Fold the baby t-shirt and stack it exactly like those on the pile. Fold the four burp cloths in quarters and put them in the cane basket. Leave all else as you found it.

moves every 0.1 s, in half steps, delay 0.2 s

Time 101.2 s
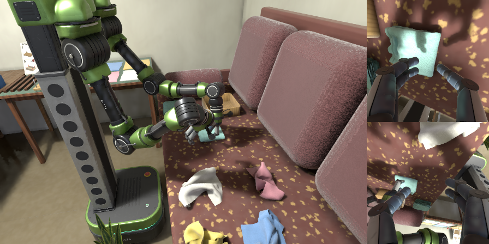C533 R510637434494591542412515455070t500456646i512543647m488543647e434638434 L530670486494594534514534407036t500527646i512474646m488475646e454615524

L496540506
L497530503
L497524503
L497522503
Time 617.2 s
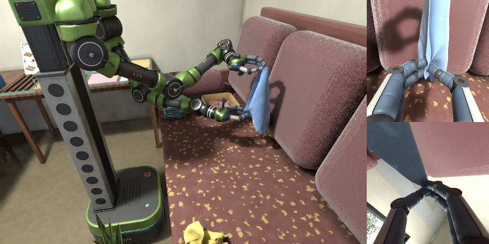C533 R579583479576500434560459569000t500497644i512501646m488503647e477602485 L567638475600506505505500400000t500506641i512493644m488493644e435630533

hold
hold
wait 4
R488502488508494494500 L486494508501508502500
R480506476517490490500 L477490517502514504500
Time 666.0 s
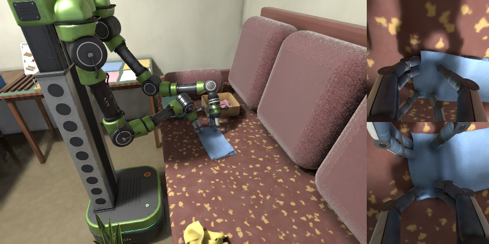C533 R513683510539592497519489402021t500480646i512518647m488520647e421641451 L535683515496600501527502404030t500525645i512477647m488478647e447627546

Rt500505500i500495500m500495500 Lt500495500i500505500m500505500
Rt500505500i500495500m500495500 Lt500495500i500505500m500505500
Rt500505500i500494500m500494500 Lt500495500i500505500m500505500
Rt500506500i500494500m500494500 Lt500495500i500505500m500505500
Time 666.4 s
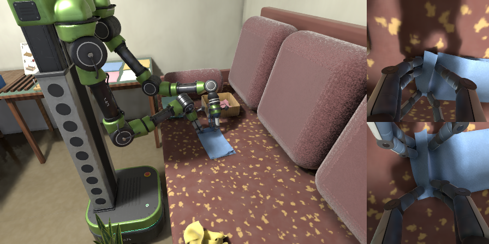C533 R513683510539592497519489402012t500486646i512513647m488516647e421641451 L535683515496600501527501404022t500521645i512482647m488483647e447627546

Rt500506500i500494500m500494500 Lt500495500i500505500m500505500
Rt500506500i500494500m500499500 Lt500496500i500505500m500506500
Rt500506500i500494500 Lt500496500i500505500m500506500
Rt500506499i500494499 Lt500496501i500505500m500506500
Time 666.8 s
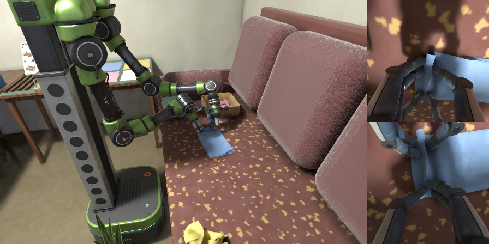C533 R513683510539592497519489402000t500492646i512506647m488512647e421641451 L534683515496600501527502404009t500515645i512489647m488489647e447627546

Rt500511494i500490495m500490497 Lt500496501i500505500m500506500
Rt500520488i500482490m500482493 Lt500501500i500506500m500507499
Rt500527482i500476486m500477489 Lt500501500i500506500m500508499
Rt500521486i500478488m500482491 Li500507499m500504498
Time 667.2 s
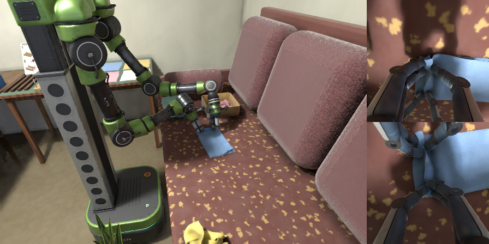C533 R513683510539592497519489402000t500496645i512507648m488510646e421641451 L535683515496600501527502404003t500513646i512493647m488493648e447627546

Rt500518488 Lt500493498i500504498m500507497
Ri500481490m500485493 Lt500482493i500511494m500514493
Lt500474487i500517490m500521489
Lt500474485i500519489m500523487
Lt500475486
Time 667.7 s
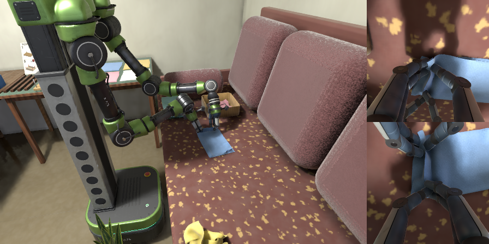C533 R513683510539592497519489402000t500502642i512501646m488505644e421641451 L534683515496600501527502404000t500513645i512497647m488495648e447627546

hold
Lm500522488
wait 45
R499488498 L497490499
R498474496 L498478496
R499462494 L499464494
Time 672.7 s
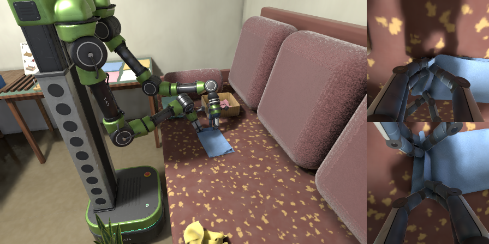C533 R513683510539592497519489402000t500502642i512501646m488505644e421641451 L534683515496600501527502404000t500511644i512497646m488496647e447627546

R499454494 L499456494
R499454494 L499454494
R499456494 L498458495
R500470496t500517489i500483490 L498468496
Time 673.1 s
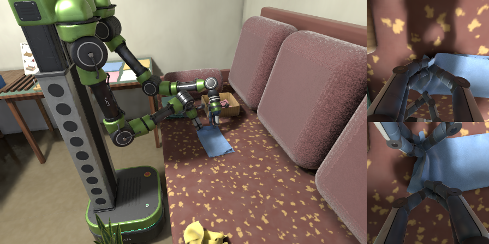C533 R513676509539592497519489402000t500502642i512501646m488505644e421641451 L534677514496600501527502404000t500511644i512497646m488496647e447626546

Rt500511492i500488493m500490495
Rt500506496i500493496m500495498
Rt500500499i500498498m500499500
Rt500496502i500502501m500504502
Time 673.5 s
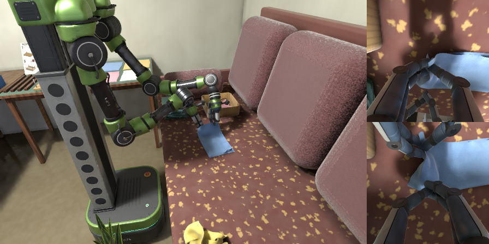C533 R513673508539592497519489402000t500501642i512501646m488505644e422641451 L534673514496600501527502404000t500511644i512497646m488496647e447626545

Rt500496501
Ri500501500
R499500503499504498500t500492502i500506501m500505501
R501500506501508497500t500481502i500517501m500514501
R502502510500512496500t500477502i500521501m500520501
R503502512500516496500t500478501i500522500m500517500
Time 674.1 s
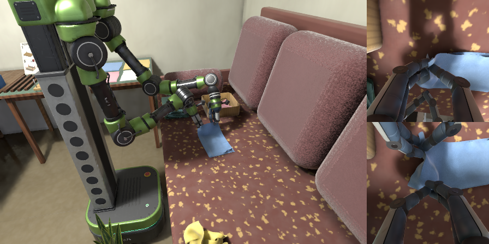C533 R513673508539592497518489402000t500494643i512506647m488510646e422641451 L534673514496600501527502404000t500511644i512498646m488496647e447626545

R504502514499516494500
R502502514499518494500
R503502512499518494500t500498500i500503500
R503502512502518495500
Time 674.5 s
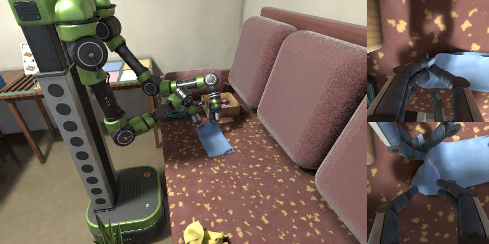C533 R514673510541591493510488401042t500470645i512529647m488528647e421641452 L534673514496600501527502404000t500511644i512498646m488496647e447626545

R503502512502516495500i500499500
R504502514501516493500
R504502514499516494500t500501500i500499499
R502504514499516494500
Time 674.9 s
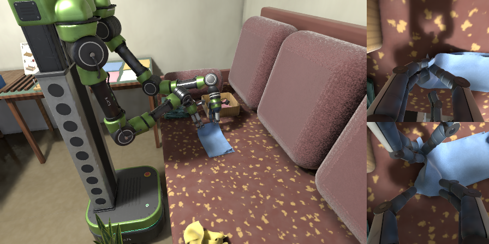C533 R515674512543590490499489401044t500469645i512530647m488529647e421641452 L534673514496600501527502404000t500511644i512498646m488496647e447626545

R503504512500516496500
R501502513500516496500
R501500508500512496500
hold
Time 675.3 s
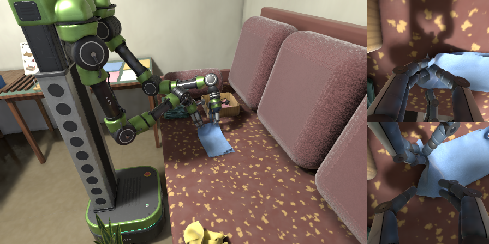C533 R516675514545588485490489401042t500470645i512529646m488529647e422641453 L534673514496600501527502404000t500511644i512497646m488496647e447626545

hold
hold
hold
R500514500500502500500
